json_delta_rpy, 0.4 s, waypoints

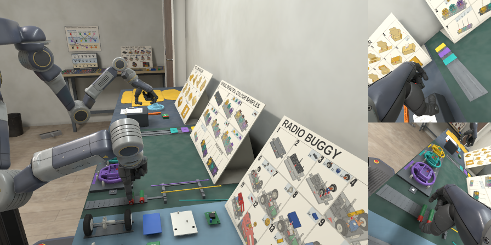R 436 -272 47, 0 0 -100, 0 100 0, 36, tips 15 12 124, 15 82 126, 6 44 74, -10 40 66, -21 39 59. L 506 333 123, 0 0 -100, -100 1 0, 24, tips 16 -20 106, 16 -74 107, 6 -44 74, -10 -40 66, -22 -39 60. Base. Camera 492 -911 473, 15 93 -34, 99 -17 -2

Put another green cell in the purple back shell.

{"right": {"position": {"x": 0.7, "y": 1.7, "z": -27.8}, "rotation": {"roll": -0.3, "pitch": 0.3, "yaw": 0.6}, "thumb": {"thumb_x": 0.3, "thumb_y": -0.6, "thumb_z": 0.0}, "middle": {"middle_x": 0.0, "middle_y": 0.0, "middle_z": 0.1}, "ring": {"ring_x": -0.1, "ring_y": 0.1, "ring_z": -0.5}, "little": {"little_x": 0.3, "little_y": 0.0, "little_z": 0.0}}, "left": {"position": {"x": 0.0, "y": 0.1, "z": -0.1}, "thumb": {"thumb_x": 0.0, "thumb_y": 0.1, "thumb_z": 0.0}, "index": {"index_x": -0.1, "index_y": 0.0, "index_z": -0.1}, "middle": {"middle_x": 0.0, "middle_y": 0.0, "middle_z": 0.1}, "ring": {"ring_x": 0.0, "ring_y": -0.1, "ring_z": -0.6}, "little": {"little_x": 0.1, "little_y": 0.1, "little_z": 0.0}}, "base": {"forward": 0.2, "left": -0.2, "turn_left": 0.0}}
